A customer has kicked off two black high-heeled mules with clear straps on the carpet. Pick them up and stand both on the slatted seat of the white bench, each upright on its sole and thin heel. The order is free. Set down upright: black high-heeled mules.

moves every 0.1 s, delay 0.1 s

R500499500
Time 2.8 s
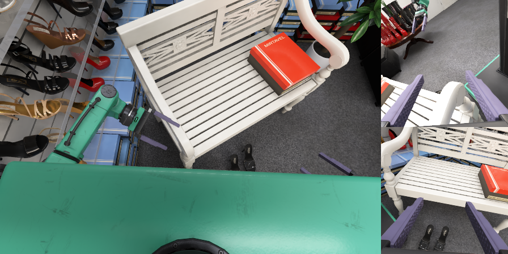C569 R609666279452546575582492557080e575603214 L486657298584543467451535421080e423605250

R499501505498501499500 L495503499500502502500
R498503515494503497500 L488509498500505505500
R497505524491506496500 L481516497500507507500
R496505529489507495500 L476520496500509509500
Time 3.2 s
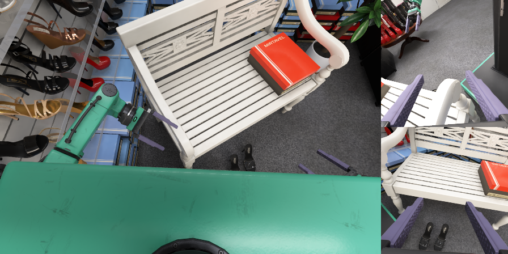C569 R608667284456551574584494555080e574603214 L483660298580547463445533423080e422604252

R496506533487508495500 L473522496500510510500
R497507535486509495500 L472523496499511511500
R496507536486509495500 L471524496499512512500
R496506536486509495500 L471524497500512512500
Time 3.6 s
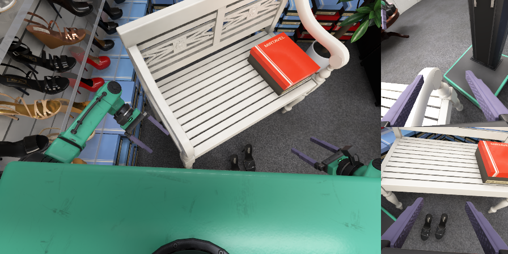C569 R607670298468568566589498545080e570605215 L472670297566557451430523432080e423603258

R497505534487509495500 L472523497500511512500
R497505531488508495500 L474521496500510511500
R497504526489507496500 L478518497500509510500
R498503521490506497500 L481514498501508508500
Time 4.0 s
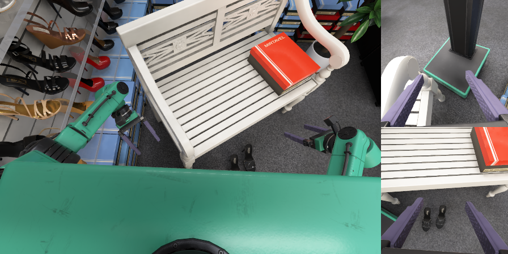C569 R605673314481582553594500534080e570609226 L459680295545567441417508445080e427601267

R499502513494504498500 L488509498501505505500
R499500505498502499500 L495504498
hold
R500499499 L499499499
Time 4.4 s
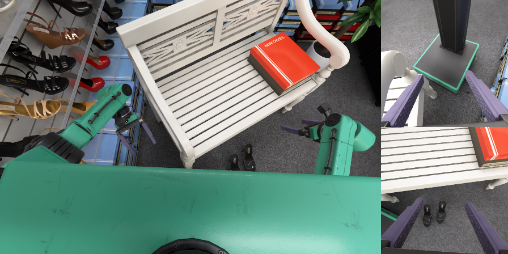C569 R605674317485586549595500530080e570609230 L456683295540569439414505449080e428601268

hold
hold
R500500499 L500500500
R499503499e500503500 L500503499e501503501
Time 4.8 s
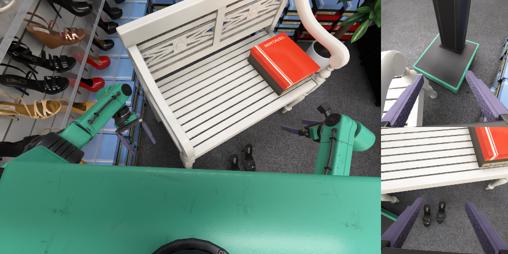C569 R605674318485586549595500530080e570609230 L456683295540569439414505449080e428601268

R499506499e500507501 L500506499e501507501
R500509499e500511501 L500509499e500511501
R500512499e501514501 L500512499e500514501
R500515499e501517500 L500516499e500517501
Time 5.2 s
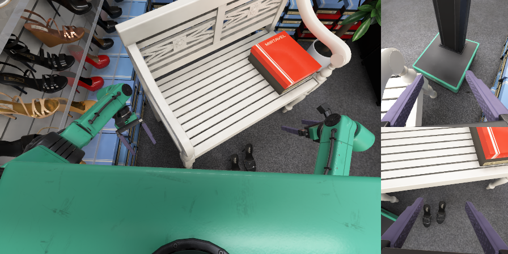C569 R605674317485586549595500530080e570608230 L456683295540569439414505449080e428600268

R500518500e501519501 L500519499e501519501
R500521500e500520501 L500521500e502520503
R499524499e500521502 L500524500e504520504
R499524499e500521502 L500524500e504521504
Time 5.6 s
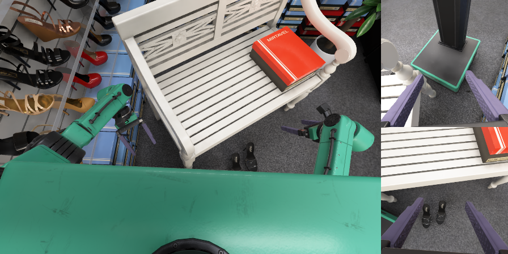C569 R605675318485586549595500530080e570608230 L456684295540569439414505449080e429600269

R500521499e500521501 L500521499e501521501
R500520499e500521501 L500520499e500521500
R500519499e500521501 L500520499e500521501
R500519500e501521501 L500520500e501521501
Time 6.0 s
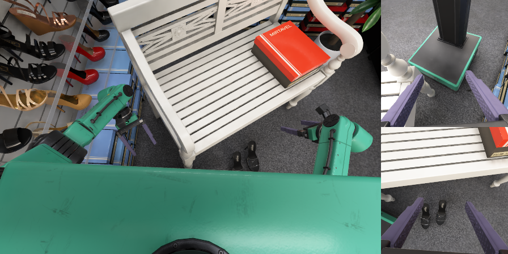C569 R605676317484586549595500530080e570608230 L456685295540569439414505449080e429600269

R500520500e501521501 L500520500e501521501
R500521499e500521501 L500520499e501521501
R500519499e500520500 L500519499e500520500
R500518500e501520500 L499518499e499520500
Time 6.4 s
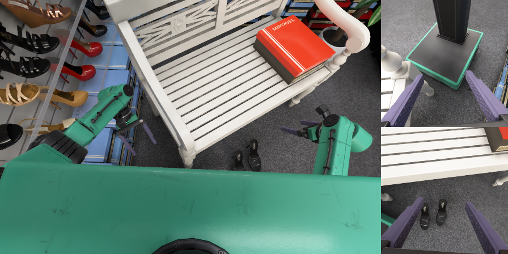C569 R605676317484586549595500530080e570608230 L456685295540569439414505449080e430600270

R499519500e501520501 L499520499e500520501
R499520499e500520501 L500520499e501520501
R500519499e500520501 L501519500e501520501
R500519499e500520501 L500519499e500520501
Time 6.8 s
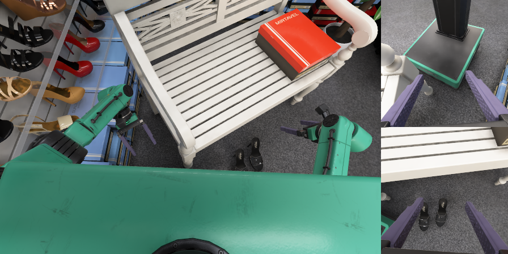C569 R605676317484586549595500530080e570608230 L456685295540569439414505449080e430600269

R500519500e500520501 L500519499e500520501
R500519500e501520501 L499519500e501520501
R500518500e501520500 L500519500e501520501
R500518499e500520500 L500519499e500520501
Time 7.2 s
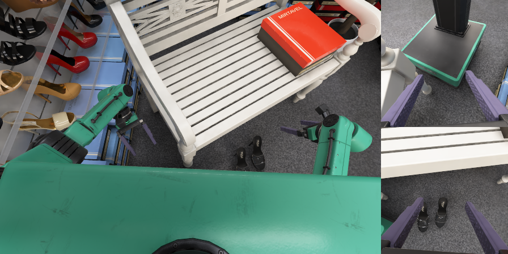C569 R605676318485586549595500530080e570608230 L456685295540569439414505449080e430600270

R500517499e500520500 L499518499e499520500
R500519499e500520500 L499520499e500520501
R500520499e500520501 L500520500e501520501
R500520500e500520501 L501519500e501520501
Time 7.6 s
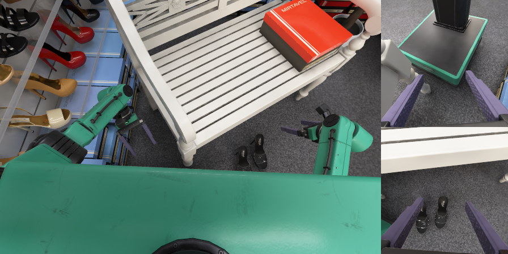C569 R605676317485586549595500530080e570608230 L456685295540569439414505449080e430600270

R500519500e501520500 L500519500e500520501
R499518500e501521500 L500519499e499520500
R499519499e500521500 L500520499e500521500
R500520499e500521500 L500519499e500521500
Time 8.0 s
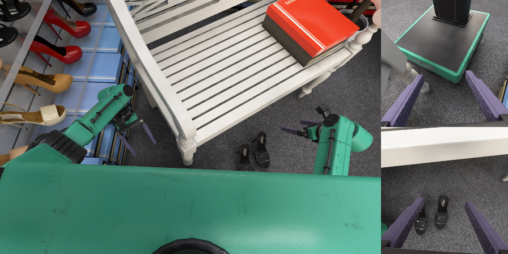C569 R605676318485586549595500530080e570608230 L456684295540569439414505449080e429600270

R500520499e500521501 L500519500e501521501
R500520500e500521501 L500520500e501520501
R500520500e500521501 L500521499e501520501
R500520500e501520500 L499520499e500520501
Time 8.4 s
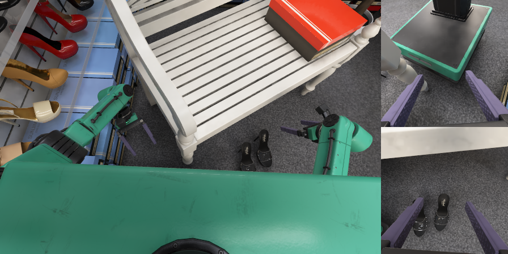C569 R605676318485586549595500530080e570608230 L456685295540569439414505449080e430600270

R500519499e501520500 L500519500e500520501
R500518499e500520500 L500518500e500520500
R500518500e500520500 L500519500e500520500
R500519500e500521501 L500520499e501520501
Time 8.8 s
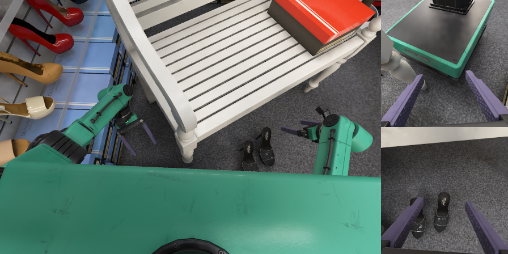C569 R605676318485586549595500530080e570608230 L456684295540569439414505449080e429600270

R500519499e500520501 L500519499e500520500
R500518499e500520500 L500518500e500520500
R499519500e500520500 L500519500e500520501
R499518500e500520500 L500518500e499520500
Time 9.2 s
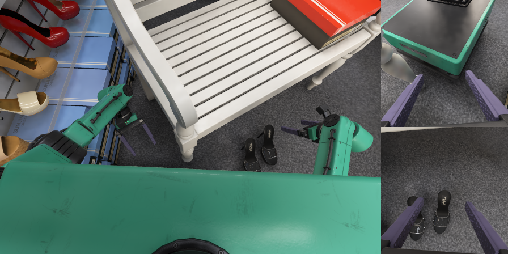C569 R605675318485586549595500530080e570608230 L456684295540569439414505449080e429600269

R500516500e501520500 L500516499e497520498
R500513499e501519499 L500513499e496519497
R500509499e501514499 L500510499e498514499
R500506499e500508500 L499506500e500507501
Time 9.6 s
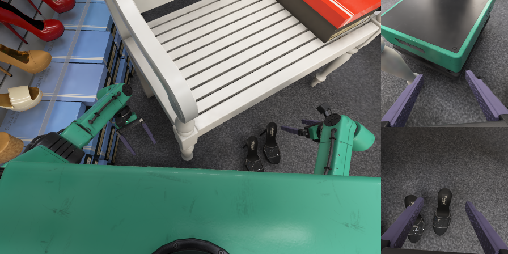C569 R605674318485586549595500530080e570608230 L456683295540569440414505449080e428600269

Le501503502
R500501500
hold
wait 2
R500502500 L500503499
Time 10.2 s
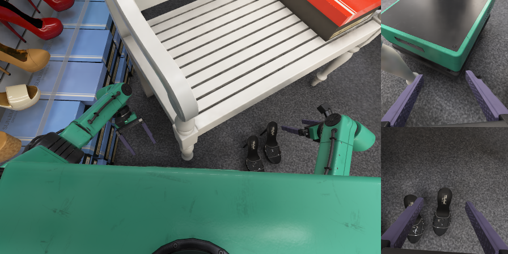C569 R605674318485586549595500530080e570609230 L456683295540569439414505449080e428601268

R500508500e500508501 L500508499e501508501
R500514500e500516500 L500515500e500516501
R500520499e500521500 L500521500e501521502
R500525499e500521501 L500526500e505521504
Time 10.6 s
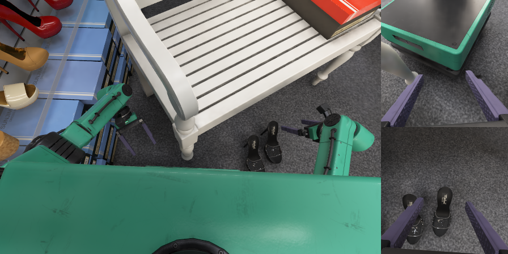C569 R605674318485586549595500530080e570609230 L456683295540569439414505449080e428601269

R499524500e500521501 L500524500e504521503
R500521500e500521501 L500520500e501521501
R500520500e500521501 L500520500e500520500
R500520500e500521501 L500521499e501520501
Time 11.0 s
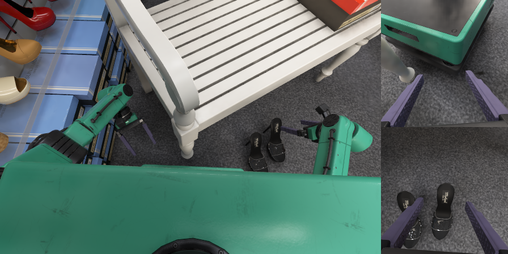C569 R605676318485586549595500530080e570609230 L456684295540569439414505449080e430601270

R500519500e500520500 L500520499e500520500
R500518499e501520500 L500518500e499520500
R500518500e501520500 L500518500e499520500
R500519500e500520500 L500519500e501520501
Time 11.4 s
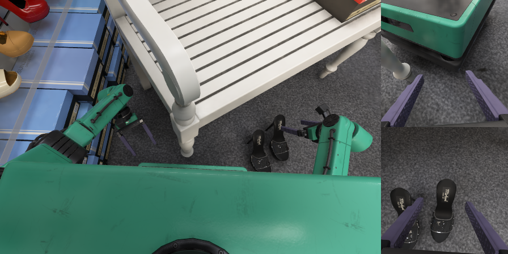C569 R605676318484586549595500530080e570609230 L456685295540569439414505449080e429601270

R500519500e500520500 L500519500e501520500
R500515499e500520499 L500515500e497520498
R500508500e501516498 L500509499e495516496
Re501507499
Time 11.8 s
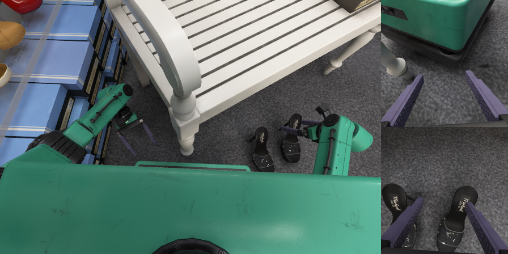C569 R605675318485586549595500530080e570609230 L456684295540569440414505449080e429601269

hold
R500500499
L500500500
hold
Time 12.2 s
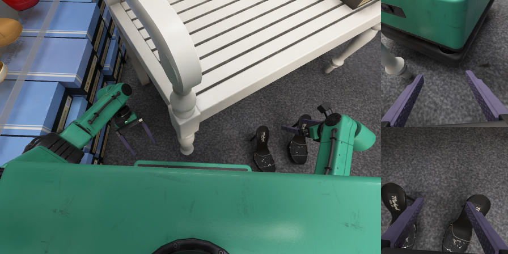C569 R605674318485586549595500530080e570609230 L456683295540569440414505449080e428601268

R506500498500502499500
R516501494500506497500
R524502490500510495500
R528502489500512495500
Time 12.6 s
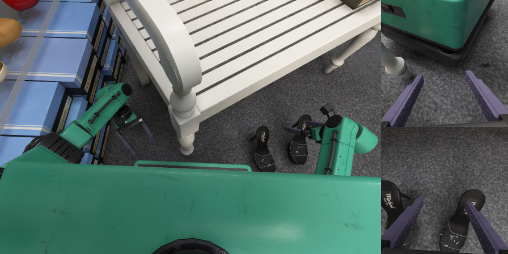C569 R610674316490586550597497524080e570609229 L456683295540569439414505449080e428601268

R528502489500511495500
R526502490500510495500
R518501493500507496500
R508500497500504498500
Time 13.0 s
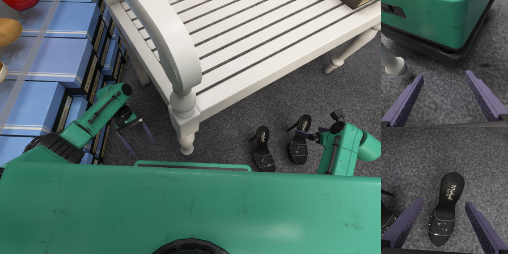C569 R621675311504586550599491509080e569609229 L456683295540569440414505449080e428601269

hold
R500499500
hold
hold
R501514504
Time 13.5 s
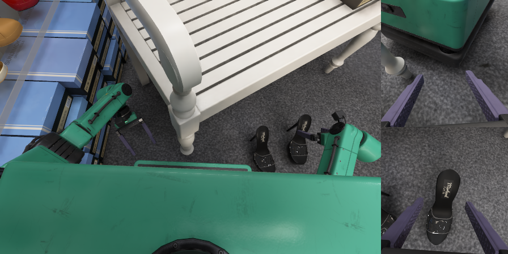C569 R622675311506586550599490507080e568609229 L456683295540569440414505449080e428601269

R502528508
R503535509
R503537509
R503538507
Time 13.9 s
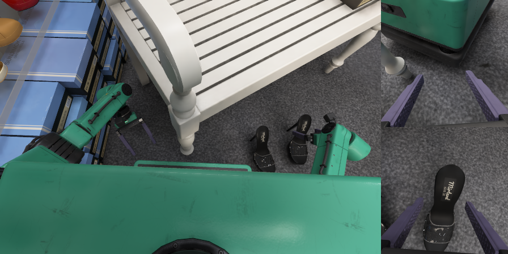C569 R623688314505586550599490507080e570610235 L456683295540569440414505449080e428601269

R503538505
R502535500
R502530495
R502521488
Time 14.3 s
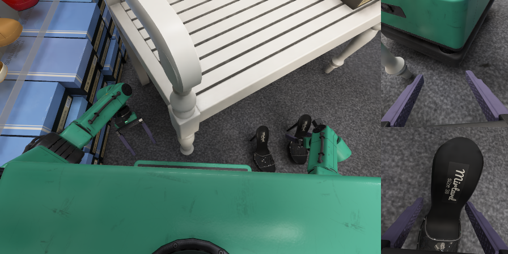C569 R624704316505586550599490507080e574607247 L456683295540569440414505449080e428601268

R502514483
R501509483
R501506486
R500503492
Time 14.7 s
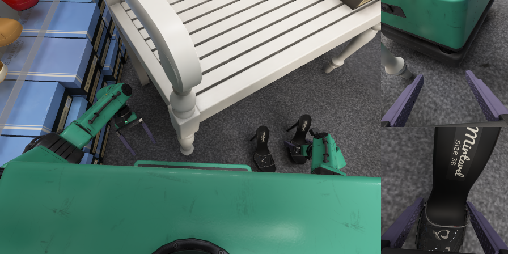C569 R625710309506586550599490507080e577606250 L456683295540569440414505449080e428601268

hold
hold
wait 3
R499498499
hold
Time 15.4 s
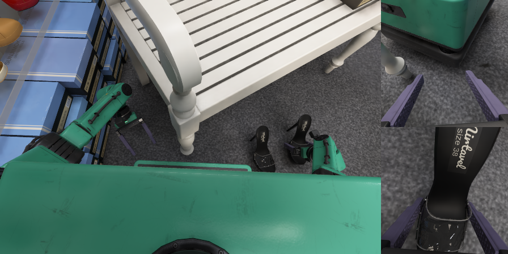C569 R625710308506586550599490507080e577606250 L456683295540569440414505449080e428601269

R500499500
hold
R500499500500500500460
R500499500500500500460
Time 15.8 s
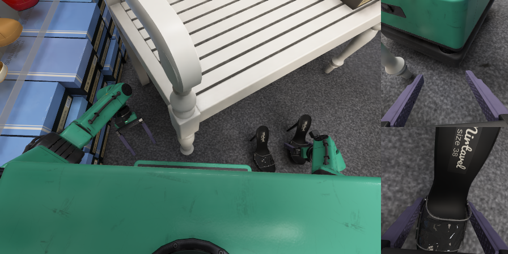C569 R624710308506586550599490507080e577606249 L456683295540569440414505449080e428601268

R500499500500500500460
R500499500500500500490
R500497500500500500490
R500488501501500500490
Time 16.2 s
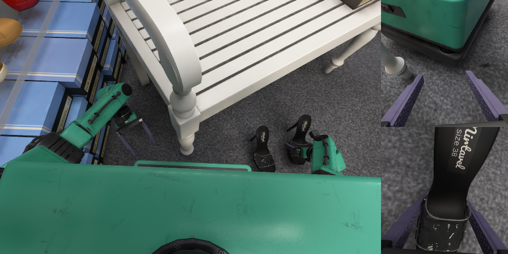C569 R625710308506586550599490507077e577606249 L456683295540569440414505449080e428601269

R500477502e491507472
R501466502e491506468
R501459504e492504472
R503456507e495502480
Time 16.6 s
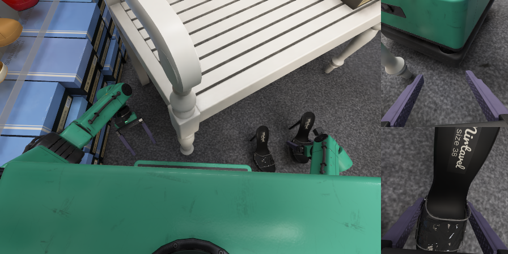C569 R624702308506586550599490507077e573608239 L456683295540569439414505449080e428601268

R504457510e499500489
R505462513500500500500e502499496
R505468513e504499501
R503480509e504499502
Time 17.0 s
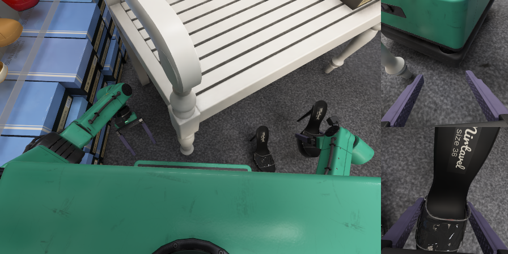C569 R626683313506586550599490506077e573609233 L456683295540569439414505449080e428601269

hold
hold
hold
L500499500
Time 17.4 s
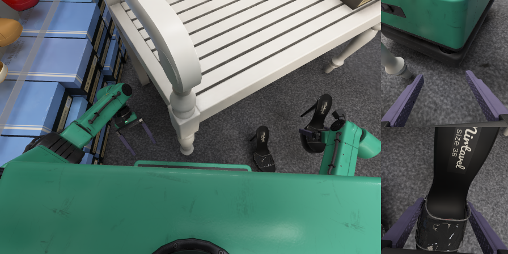C569 R627680314506586550599490506077e573609234 L456683295540569439414505449080e428601269

R500493500e500496500 L500494500e500495501
R500485500e500487500 L500487500e500487501
R501477500e500481499 L500479499e500480500
R500473499e500478499 L500474499e498478498
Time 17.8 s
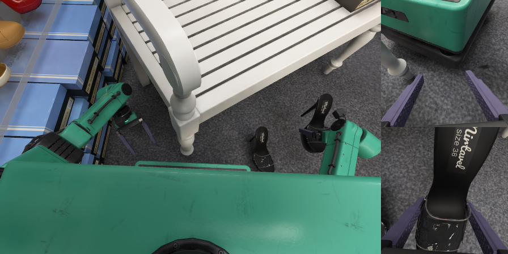C569 R627680315506586550599490506077e573609233 L456682295540569439414505449080e428601268

R500472499e500478498 L499474499e498478499
R500474500e500479499 L500476500e499478500
R500477500e500479500 L500479500e501479501
R500483500e500479502 L500484500e505480504
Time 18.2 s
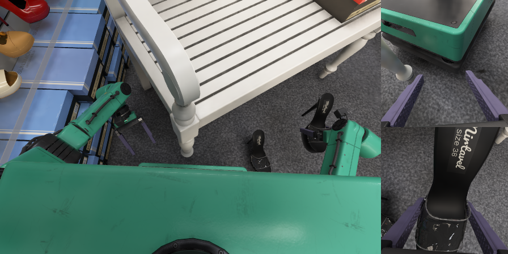C569 R627678314506586550599490506077e573610233 L456681295540569440414505449080e427602268

Re500487502 Le505487504
R500497500
hold
hold
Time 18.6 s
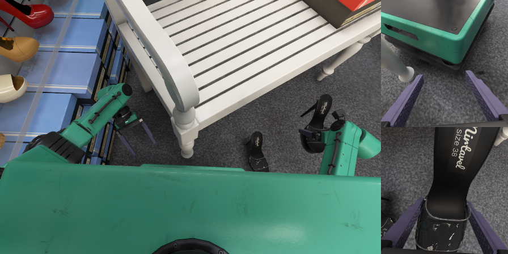C569 R627680314506586550599490506077e573608234 L456683295540569439414505449080e428601269

hold
R498484501501496500500
R496469503501493500500
R494460505501491500500
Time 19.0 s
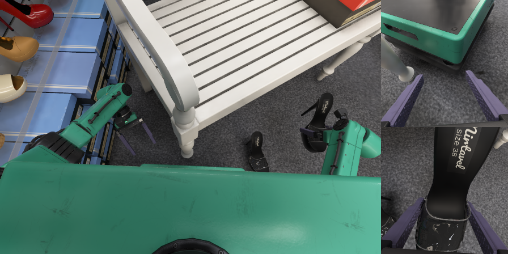C569 R626676315504586551599489510077e573608233 L456683295540569439414505449080e428601269

R493457506502489500500
R494452506502487500500
R493447507502487500500e518491496
R492444507502486501500
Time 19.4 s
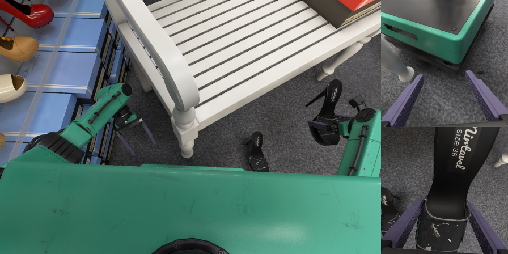C569 R623655318495585553595488528077e579606229 L456683295540569439414505449080e428601269

R491442507502485501500
R491441507503485501500
R491441507503485501500
R491441507502485501500
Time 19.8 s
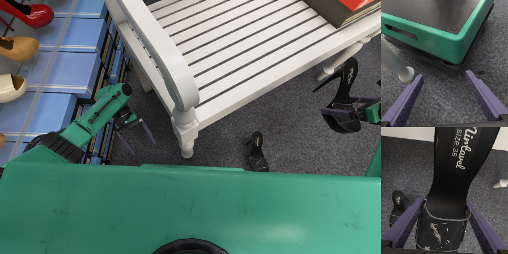C569 R620634320484583553589488545077e585602230 L456683295540569439414505449080e428601269

R489441508502485501500e525482516
R483444512502486501500
R476449516502488501500
R467458520501490500500
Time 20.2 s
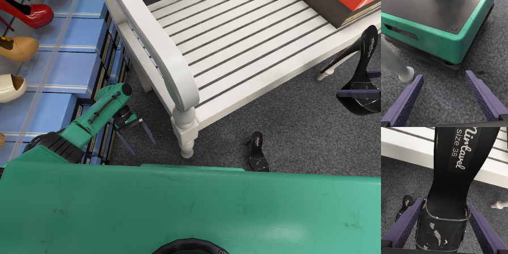C569 R614611325472582551578488562077e594596237 L456683295540569439414505449080e428601269

R459468523501493500500
R455478526501496500500
R453487527500498500500
R451493528
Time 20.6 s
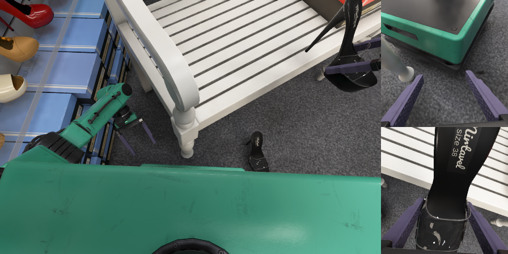C569 R597600335468582548572488569077e598591245 L456683295540569439414505449080e428601268

R450497528500501500500
R450499528
R450499528501501500500
R451499528500501500500
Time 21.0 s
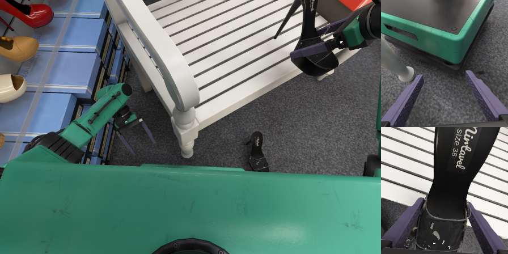C569 R576600347469583547572489568077e596590255 L456683295540569439414505449080e428601268

R450499528500502500500
R450499528
R450499528501501500500
R450499528500501500500
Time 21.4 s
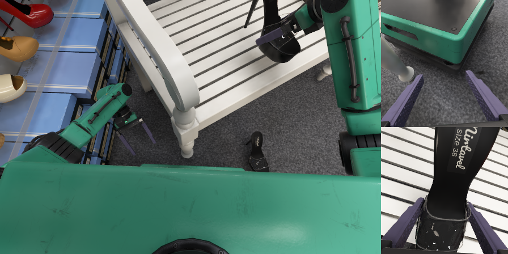C569 R555601360471584546573489567077e588590269 L456683295540569439414505449080e428601268

R451500527500502499500
R454500525e464496526
R459502523500501500500e461498521
R467510518500501500500e462502514
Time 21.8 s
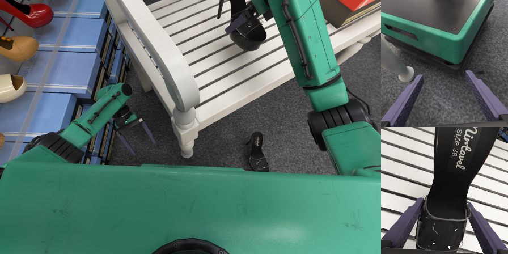C569 R535602371472585545574489566077e575587281 L456683295540569440414505449080e428601268

R476518512500501499500e467506505
R487521506e475509499
R495520502499500500500e482509496
R499516499499500500500e488507496
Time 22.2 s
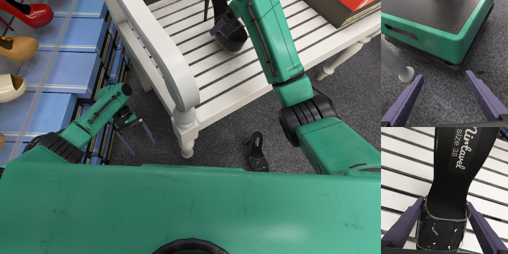C569 R527611376473586544575490565077e560590284 L456683295540569440414505449080e428601268

R499511499e492505497
R500505499e495502498
Re498500500
hold
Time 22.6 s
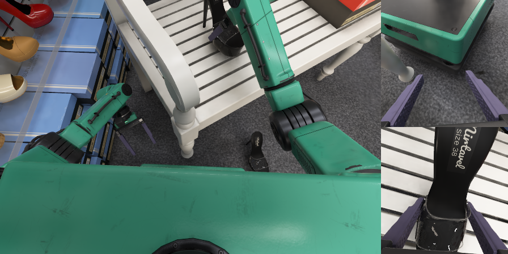C569 R527615376474586544575489565077e558592283 L456683295540569440414505449080e428601268

hold
R500500499500500500510
hold
R499493499e495498502
R498481500e488495506
